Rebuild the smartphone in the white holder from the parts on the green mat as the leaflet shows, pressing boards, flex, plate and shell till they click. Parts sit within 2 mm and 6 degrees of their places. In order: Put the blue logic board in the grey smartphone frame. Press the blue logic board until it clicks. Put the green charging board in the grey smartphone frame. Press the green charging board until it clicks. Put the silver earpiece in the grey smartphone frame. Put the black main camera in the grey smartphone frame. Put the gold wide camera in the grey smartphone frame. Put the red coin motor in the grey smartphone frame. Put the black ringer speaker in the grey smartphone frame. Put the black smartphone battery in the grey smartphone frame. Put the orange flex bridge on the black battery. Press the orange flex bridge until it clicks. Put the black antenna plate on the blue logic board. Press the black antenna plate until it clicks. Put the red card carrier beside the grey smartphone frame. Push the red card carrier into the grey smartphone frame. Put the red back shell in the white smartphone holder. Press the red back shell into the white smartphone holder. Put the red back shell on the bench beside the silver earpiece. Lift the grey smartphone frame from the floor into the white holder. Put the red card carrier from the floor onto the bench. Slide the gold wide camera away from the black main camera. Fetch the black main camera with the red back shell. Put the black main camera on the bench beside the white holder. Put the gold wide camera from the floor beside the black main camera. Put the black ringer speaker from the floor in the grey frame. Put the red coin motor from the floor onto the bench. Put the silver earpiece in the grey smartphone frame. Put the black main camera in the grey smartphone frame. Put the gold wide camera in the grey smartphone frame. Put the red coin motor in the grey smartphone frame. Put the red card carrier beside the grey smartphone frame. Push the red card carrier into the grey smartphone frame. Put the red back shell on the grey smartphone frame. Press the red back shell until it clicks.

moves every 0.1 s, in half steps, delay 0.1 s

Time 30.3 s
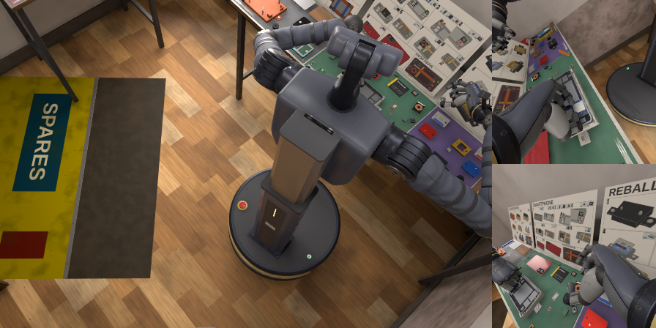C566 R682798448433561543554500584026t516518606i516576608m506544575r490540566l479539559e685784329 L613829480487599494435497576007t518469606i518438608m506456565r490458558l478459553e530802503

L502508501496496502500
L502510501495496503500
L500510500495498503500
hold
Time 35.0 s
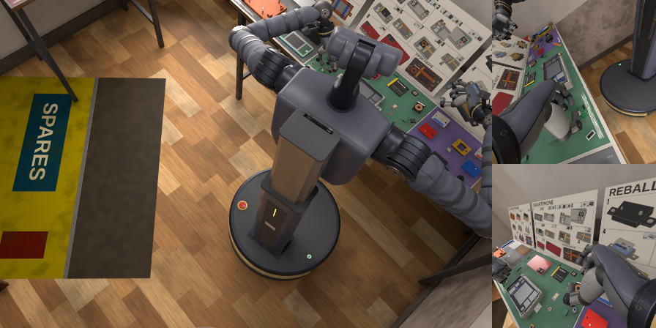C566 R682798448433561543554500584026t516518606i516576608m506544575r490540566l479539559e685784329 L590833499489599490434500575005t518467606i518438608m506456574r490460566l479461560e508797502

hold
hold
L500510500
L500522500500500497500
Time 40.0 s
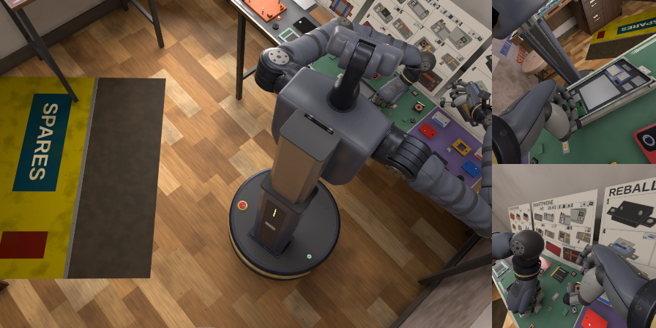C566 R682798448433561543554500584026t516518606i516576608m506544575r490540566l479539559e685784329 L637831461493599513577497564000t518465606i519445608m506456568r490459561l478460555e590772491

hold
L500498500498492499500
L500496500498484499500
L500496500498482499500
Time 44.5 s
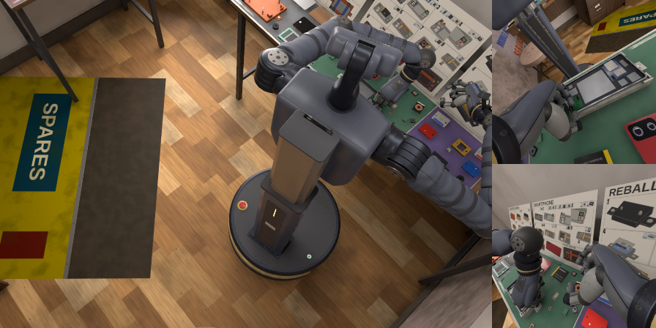C566 R682798447433561543554500584026t516518606i516576608m506544575r490540566l479539559e685784329 L640831464499599517574490567004t518468606i519441605m506456574r490460566l479460560e589771492

L500526503i498495506
L500528503i498494506
hold
Li497493507
hold
Lt500499500i497492508
L500520503501492498500t499506500i495484507
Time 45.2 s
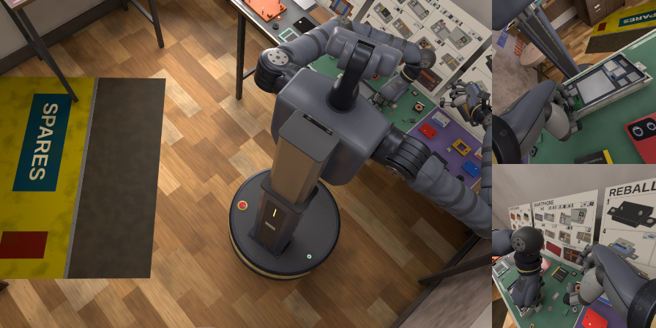C566 R682798447433561543554500584026t516518606i516576608m506544575r490540566l479539559e685784329 L640831464498599517574490566004t517468607i519441606m506456574r490460566l479460560e589771492

L499504504501478498500t499507500i495482507
L491490511500462500500i495480507
L478482516500448500500t500502500i495482505
L467482522500440500500i497489502e438498552
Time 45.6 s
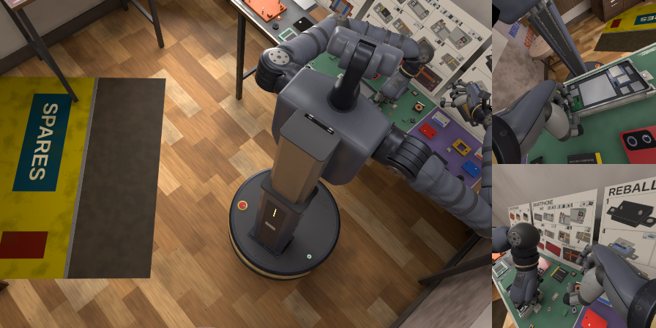C566 R683799448433561543554500584026t516518606i516576608m506544575r490540566l479539559e685784329 L639829465495599516560491579018t517474607i516426612m506456574r490460566l479460560e587771494

L462482528500438500500i501505497
L462488531497438500500i502511495
L461494529497440500500i502511496
L461498529497440500500
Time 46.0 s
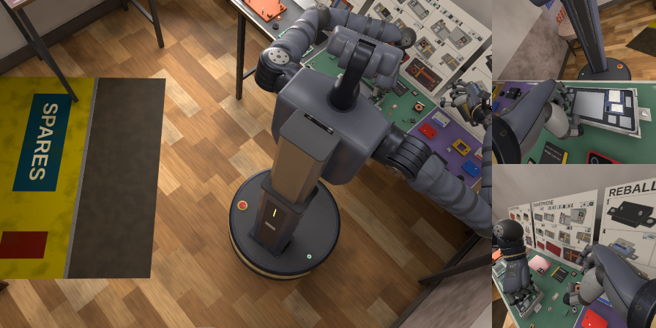C566 R682798448433561543554500584026t516518606i516576608m506544575r490540566l479539559e685784329 L631826471488599511518491598017t517475606i517429609m506456574r490460566l479461560e572772505

L459498531497440500500e407500538
L459500531497438500500
L459500531498438499500
L459500531498440499500
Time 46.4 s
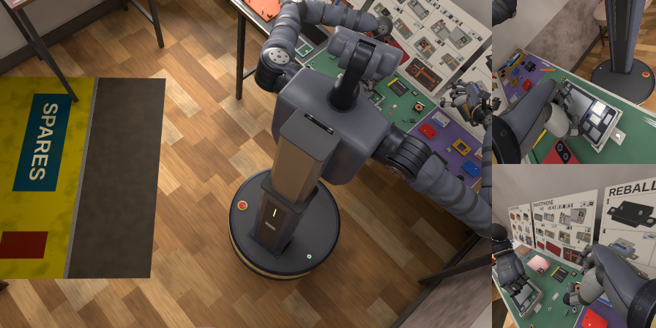C566 R682798448433561543554500584026t516518606i516576608m506544575r490540566l479539559e685784329 L622826477485599504473492596015t517474606i517432608m506456574r490460566l479460560e552772514

L458500530497440500500
L461500529497440500500
L461502529498440499500
L458502530498440499500e405482499
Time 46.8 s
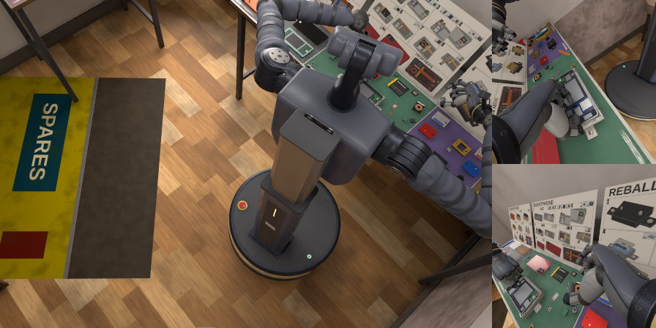C566 R682798448433561543554500584026t516518606i516576608m506544575r490540566l479539559e685784329 L614826483485599495434494575015t517474606i517432608m506456574r490460566l479460560e532773517

L458500530498440499500e406478495
L458498530498440499500
L458500530498440499500
L458502530500438497500
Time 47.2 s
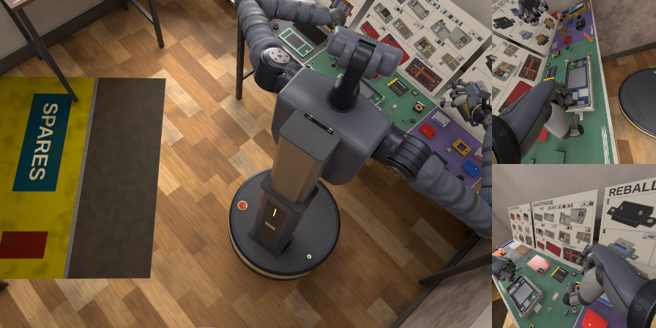C566 R682798448433561543554500584026t516518606i516576608m506544575r490540566l479539559e685784329 L605826490490599489408495539015t517474606i517432608m506456574r490460566l479460560e512769515

L458502527500438497500
L458500527498440499500
L459500528500440500500
L459502528501440498500
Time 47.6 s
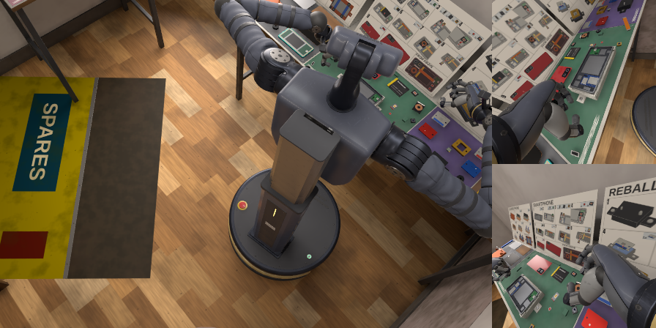C566 R682798448433561543554500584026t516518606i516576608m506544575r490540566l479539559e685784329 L596826496498599486400497494015t517474606i517432608m506456574r490460566l479460560e496766510

L459502528501438498500
L459504528501438498500
L459508528501438498500
L461514527501440498500
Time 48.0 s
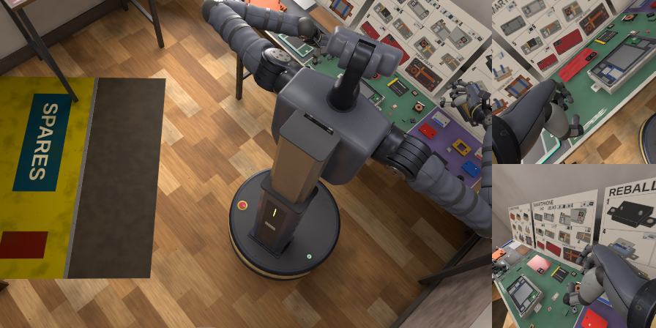C566 R682798448433561543554500584026t516518606i516576608m506544575r490540566l479539559e685784329 L588826502505599487413498451015t517474606i517432608m506456574r490460566l479461560e485764504

L463520524501440498500
L471526517501444498500
L484530510500454500500
L493524505500470500500
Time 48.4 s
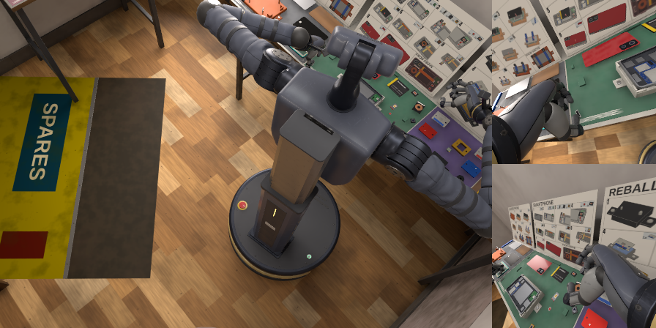C566 R682798448433561543554500584026t516518606i516576608m506544575r490540566l479539559e685784329 L581831506511599492441500419015t517474606i517432608m506456574r490460566l479460560e482765502

hold
hold
L500500500500500500500
hold
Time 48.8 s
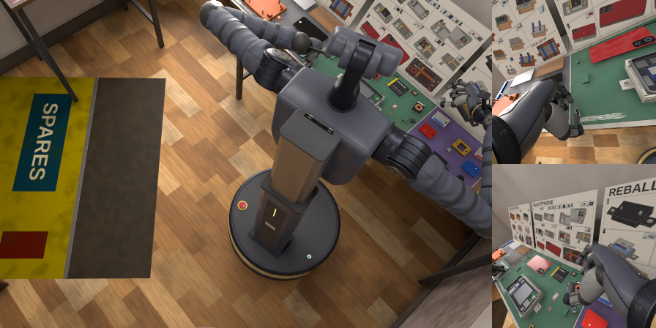C566 R682798448433561543554500584026t516518606i516576608m506544575r490540566l479539559e685784329 L580833507512599493448500414015t517474606i517432608m506456574r490460566l479461560e483768502

hold
L500512500
L500522500
L500524500502500501500e509504505
L500518500
